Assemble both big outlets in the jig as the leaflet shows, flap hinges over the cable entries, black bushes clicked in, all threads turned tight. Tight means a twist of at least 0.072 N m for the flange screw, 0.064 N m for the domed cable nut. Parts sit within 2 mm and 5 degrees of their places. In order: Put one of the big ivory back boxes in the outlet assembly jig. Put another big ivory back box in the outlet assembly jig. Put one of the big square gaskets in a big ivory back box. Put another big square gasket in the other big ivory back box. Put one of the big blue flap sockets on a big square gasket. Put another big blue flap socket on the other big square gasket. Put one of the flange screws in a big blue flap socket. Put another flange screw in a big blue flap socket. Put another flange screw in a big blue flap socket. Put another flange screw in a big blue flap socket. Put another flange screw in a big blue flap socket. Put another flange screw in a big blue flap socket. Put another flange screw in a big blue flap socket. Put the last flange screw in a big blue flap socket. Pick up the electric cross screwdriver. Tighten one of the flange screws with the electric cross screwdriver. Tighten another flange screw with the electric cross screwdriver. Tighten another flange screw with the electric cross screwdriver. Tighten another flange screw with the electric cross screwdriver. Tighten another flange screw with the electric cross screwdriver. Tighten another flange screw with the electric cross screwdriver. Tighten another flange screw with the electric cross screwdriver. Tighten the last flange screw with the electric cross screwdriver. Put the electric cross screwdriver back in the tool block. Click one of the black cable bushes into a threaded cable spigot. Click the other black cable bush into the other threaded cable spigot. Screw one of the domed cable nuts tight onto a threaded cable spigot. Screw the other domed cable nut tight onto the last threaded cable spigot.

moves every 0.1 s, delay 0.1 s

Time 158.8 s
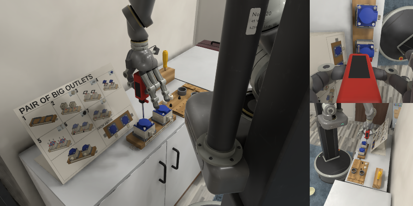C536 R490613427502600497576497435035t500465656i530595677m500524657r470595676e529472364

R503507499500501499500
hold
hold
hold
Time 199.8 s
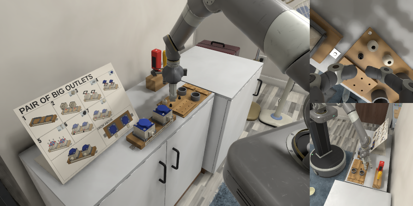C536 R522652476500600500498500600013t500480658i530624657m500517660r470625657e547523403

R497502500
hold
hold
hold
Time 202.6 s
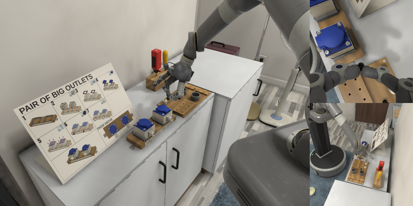C536 R517643464457588479457500590002t500486658i530608670m500511661r470606671e578519410

R493493481487482521500
R493495480485482520500
R492498479484482518500
R492500479485483516500
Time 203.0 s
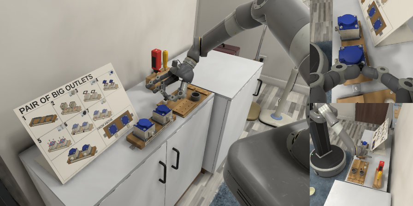C536 R514639455444565449433500574002t500486658i530606671m500511661r470605671e587536416

R492504480488487512500
R493507483491492507500
R496509490
R499510497498499501500
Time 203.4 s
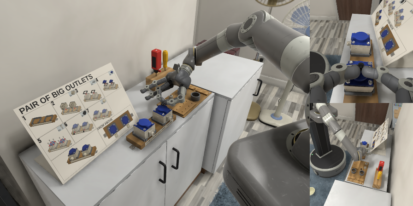C536 R511640447445548431422500562002t500486658i530606671m500511661r470605671e583555418

hold
hold
hold
R500502500t500502498i500499500m500496498
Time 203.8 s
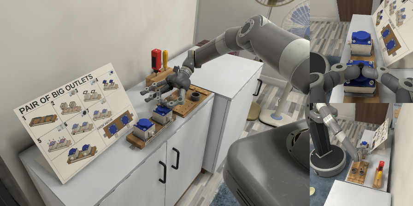C536 R511642446445547431422500562002t500486658i530606671m500511661r470605671e582558418

R500502500t500501499m500499499
Rt500499500i500501500m500501500
Rt500498500i500501500m500503500
Rt500496500m500504500
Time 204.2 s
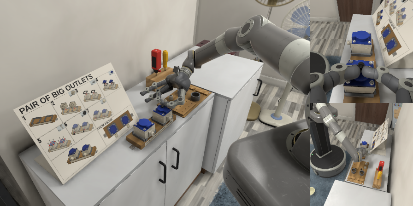C536 R511642446445547431422500562002t500485658i530607670m500511660r470605671e582558418

Rt500493500i500507495m500508500r500508495
Ri500512491r500513491
Ri500514490r500515490
Ri500511492r500511491
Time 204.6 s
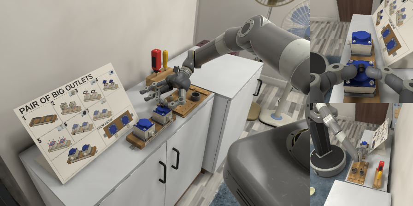C536 R511642446445547431422500562016t500479658i530615665m500518660r470614665e582558418

Ri500506495r500507494
Ri500503497
Rr500503498
R500500500i500505496
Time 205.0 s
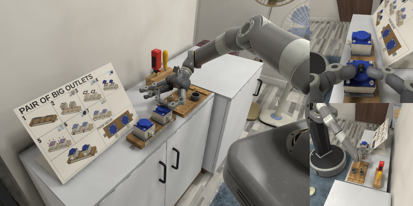C536 R511642446445547431422500562018t500478658i530621660m500519661r470623658e582558418

R500498500503500498500
R499495500507500494500i500503497
R498495499514500489500
R498497497519500485500
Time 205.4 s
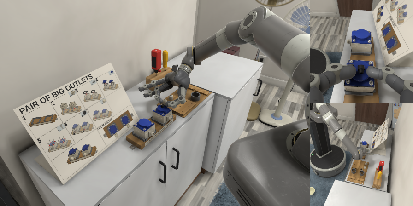C536 R510641446448555435422500562018t500478658i530625657m500519661r470625657e582552418

R498497497521500483500
R498498498522500483500
R498499498522500483500
R497499497522500483500
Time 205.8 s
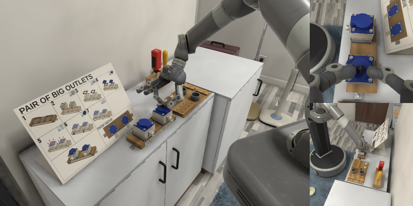C536 R510640446466584457422500562018t500478658i530625657m500519661r470625657e578525413

R497500497522499482500
R497500497522499482500
R497500497520499484500
R497500498518499486500
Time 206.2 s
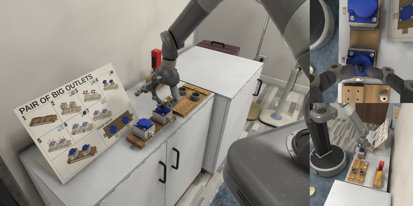C536 R509640445490599487422500562018t500478658i530625657m500519661r470625657e562506400

R498501499511500492500
R499501500504500497500
hold
hold
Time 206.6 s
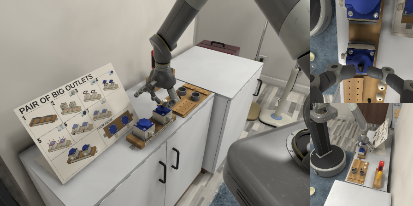C536 R509640445500600500422500562018t500478658i530625657m500519661r470625657e551500392

R499504499500494500500
R499506500500490499500
R500508500499493499500
R499508500t500505500m500495500
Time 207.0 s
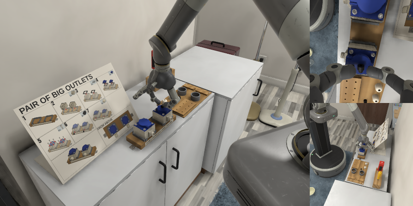C536 R509641445501600500416500555018t500478658i530625657m500519661r470625657e551501392

R500506500
Rt500505500m500494500
Rt500504500m500494500
Rt500504500m500494500
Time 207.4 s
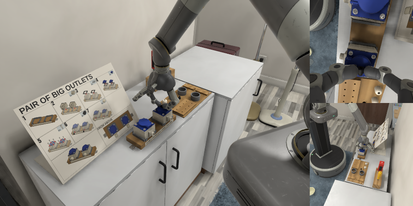C536 R509643445501600499416501554008t500483658i530625657m500514661r470625657e550502393

Rt500500499i500499501m500498498
Rt500501497i500494505m500495496r500496503
Ri500493506r500492507
R500500500t500504498i500492506m500495498
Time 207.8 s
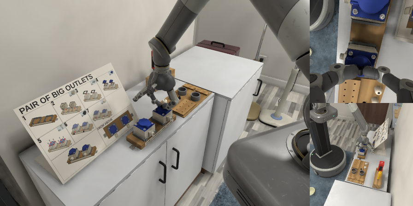C536 R509643445501600499416501554007t500482658i530622659m500512660r470622659e550502393

R501494499i500492506r500492506
R504489497501499501500i500492506r500493505
R514492489502493503500i500492505r500495504
R525498481502487505500i500492505r500493505
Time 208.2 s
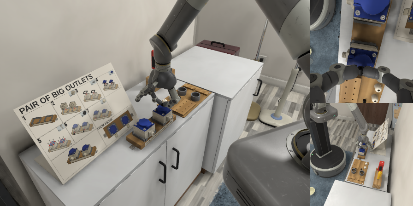C536 R510640443499600501415499552006t500483658i530612667m500513660r470613666e552500392

R530502478503480508500i500492505m500494497r500494504
R529503478503474510500i500493504r500498501e546482499
R528504479502472511500i500494503r500499500e549488501
R527505481501473512500t500503498r500498501e553495505
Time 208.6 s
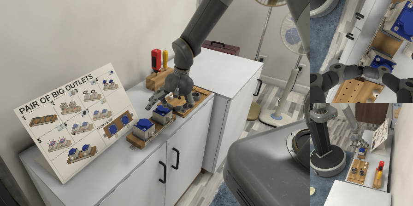C536 R522640434486599503403486521006t500483658i530603672m500513660r470608670e567492391

R526506482500473512500r500496502e558502508
R524507484499473511500r500496502e558509509
R522510486497473511500e558518511
R517511490496474511500r500496502
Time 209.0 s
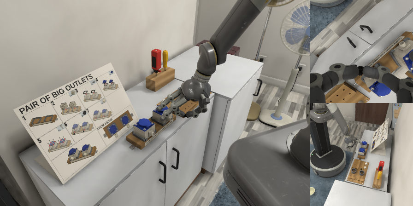C536 R533642426470595494407469480006t500483658i530600673m500513660r470604672e590493395

R504513501495473511500
R490516511494472511500
R479518519492472510500
R476517522492473509500
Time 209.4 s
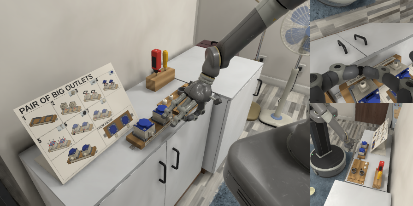C536 R533648427462588471429452448006t500483658i530600673m500513660r470601673e608510404

R480517517494480506500
R487517510497489503500
R494511504499495501500
hold
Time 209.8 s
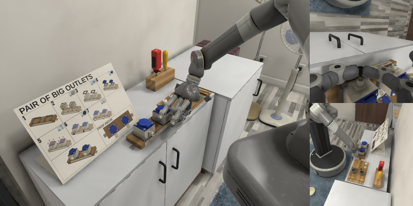C536 R525654433465582455449443436006t500483658i530600673m500513660r470601674e602531413

hold
R500501500500501500500t500505497i500501500m500492496r500501499
R498500500t500510494i500504498m500484490r500504498
R497499500t500515491m500477485r500503498
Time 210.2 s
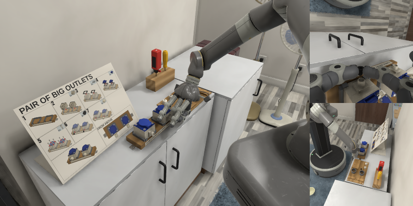C536 R525655433465582455449443436006t500483658i530601673m500513660r470601673e601532414

R496500501i500501499r500501499
R495501503t500516490i500499500m500476484r500499500
R495501504i500498501m500475484r500499501
R496501504t500517490m500474483r500499501
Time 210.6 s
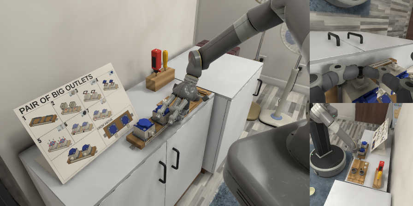C536 R523654434465582455449443436006t500483658i530602672m500512660r470602672e600532414

R496501503t500517489i500498501m500474482r500498501
R496501503
R496501504t500518488i500498501m500473480r500498501
R495501504
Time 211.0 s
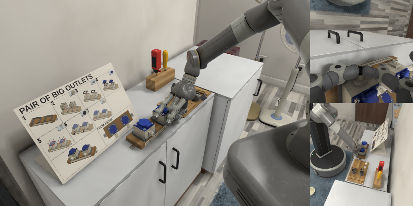C536 R521654435465582455449443436006t500483659i530601673m500512661r470600673e598533415

R495501504t500519487i500498502m500471479r500498501
R494500505
R493501506i500497502m500470478r500497501
R491501508
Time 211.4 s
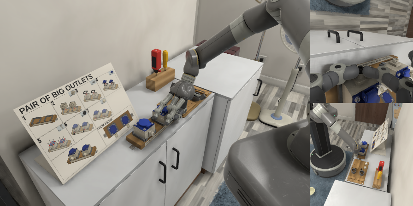C536 R521654436465582454449442436006t500484659i530599675m500512661r470599674e597534415

R489500509t500520486m500469476r500497501
R499502501500500500500
R499502501501499501500i500498501r500498501
hold
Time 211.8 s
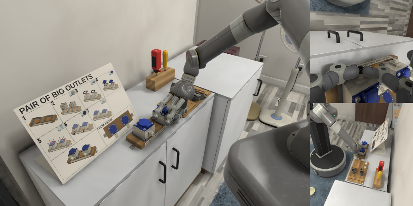C536 R521655436465582454448442437006t500484659i530597676m500512661r470596675e597534415

hold
hold
R499501502500501500500
R499500502
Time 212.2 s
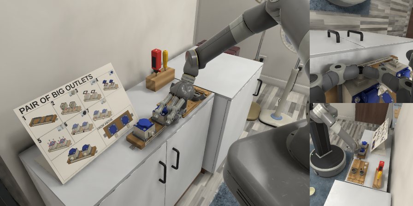C536 R521655436465582454449442436005t500484659i530596676m500512661r470595676e597534415

R500500501501500500500
R501500500
R501500499
R501501499
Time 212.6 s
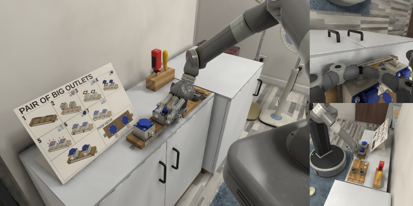C536 R521654436465582455449443436005t500484659i530596676m500512661r470595676e598534415

hold
hold
hold
hold
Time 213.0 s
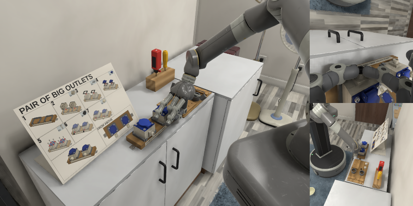C536 R521654435465582455449443436005t500484659i530596676m500512661r470595676e598534415

hold
R498500502
R496500503
R495501504
R494501505
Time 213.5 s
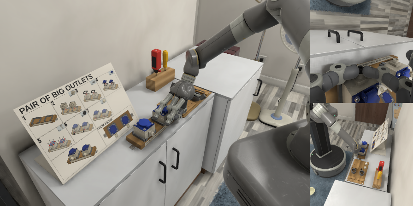C536 R521654436465582454449443436005t500484659i530596676m500512661r470595676e597534415

R492501506501499501500
R491501507
R489500509
R487500510501500501500
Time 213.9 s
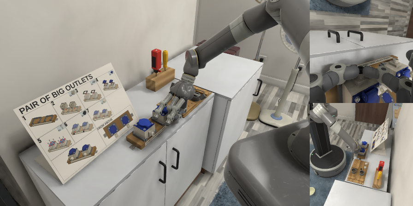C536 R521654436466582454449443436006t500484659i530596676m500513661r470595676e597535415

R485501511
R499502501501500501500
hold
R498502501500499500500
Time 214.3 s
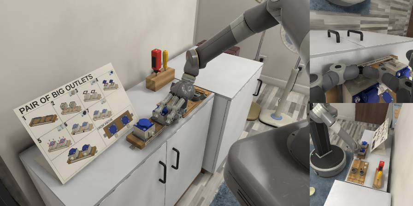C536 R521654436465582455449443436005t500484659i530596676m500512661r470595676e597534415

hold
R498501502
hold
R500500501501500501500
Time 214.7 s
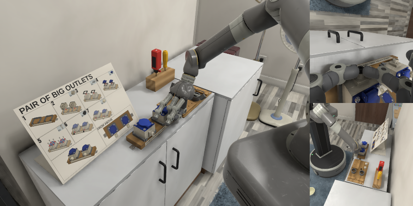C536 R521654436466582454449443436005t500484659i530596676m500512661r470595676e597534415

R502500499
R503501498
R502501498
hold
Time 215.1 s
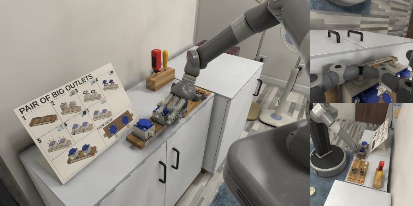C536 R522654435465582455449443436005t500484659i530596676m500512661r470595676e598533415

hold
R499501501
R497501502t500514491i500499500m500477485
Rt500505497m500491495
Rt500499500i500501500m500501500
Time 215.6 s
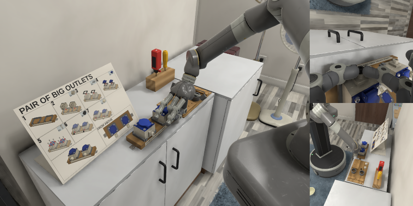C536 R521654436465582455449443436005t500484659i530595676m500512661r470595676e598534415

Rt500498500i500501500m500502500
Rt500496500m500504500
Rt500495500m500505500
Rt500497500i500505497r500506498
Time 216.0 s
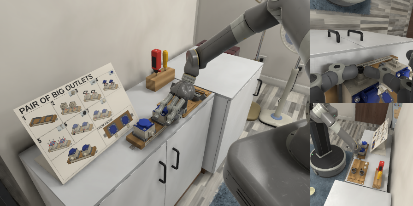C536 R521654436465582455449443436011t500481659i530596676m500515661r470595676e598534415

Rt500499499i500516491m500502499r500515492
Rt500501499i500517490r500517491
R504501497i500516489r500516490
R508501494t500505500i500516488m500495500r500517487
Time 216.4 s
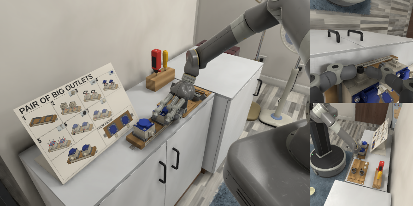C536 R521654435465582455449443436015t500479658i530611668m500518660r470610668e598534415

R507503493t500505500
R505506493m500495500
R503507493t500504500m500495500
R503506494t500504500m500495500
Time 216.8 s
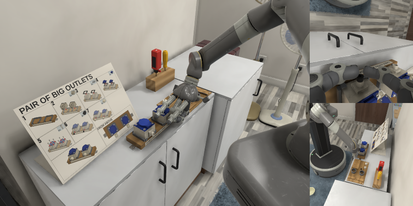C536 R524656432465582455449443436005t500484658i530624658m500513660r470624657e601533414

R502505496m500495500r500501500
Rt500504500
R500501500t500504500
Rt500500499m500498499
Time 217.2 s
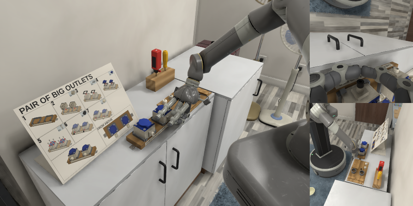C536 R525657431465582455449443436000t500488658i530624658m500508661r470625656e601533414

Rt500501499i500499501m500495498r500497502
Ri500496503r500495504
Rt500502499i500495504m500496498r500495504
R498501501i500496503r500498502
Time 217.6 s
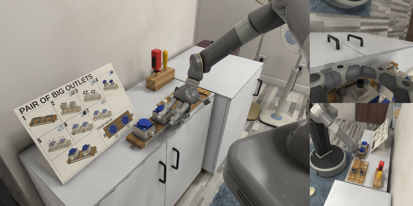C536 R525657431465582455449443436000t500487658i530621660m500507660r470618663e601533414

R496501503i500494505
R495501504i500493505
R496501504i500495504r500501499
R496501504t500501499m500497498
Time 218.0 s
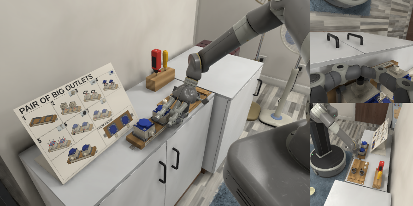C536 R523657432465582455449443436000t500488658i530614666m500507660r470617664e600534414

R496501504i500498501
R496501504t500504497i500500499m500493495
R494501505t500511493i500499500m500482488
R493501506t500517488i500495503m500473479r500501499
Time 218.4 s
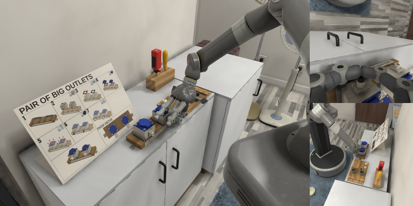C536 R522657433465582455449443436000t500488657i530612667m500507660r470614666e599535415

R492501507t500518487i500492505m500471477r500498501
R490501508t500518488i500492505m500471478r500497502
R488501509t500517489i500492505r500499501
R487501510i500492504r500501499
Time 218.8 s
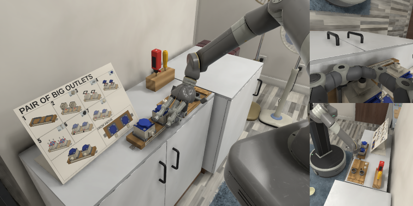C536 R522657433465582455449442436000t500490656i530604671m500506659r470607671e598535415

R485501512i500493504r500501499
R498502501500500500500i500495502
Ri500496502r500496502
Rr500495503
